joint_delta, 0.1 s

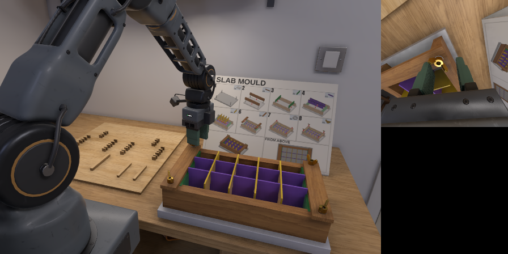R joints 16 34 100 0 46 -90, 515 -133 126, 0 0 -100, 96 -27 0, 42. Torso joints 578. Base. Camera -173 -314 463, 88 26 -39, 29 -96 1

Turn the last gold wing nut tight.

R459505491501504510500 B500500500
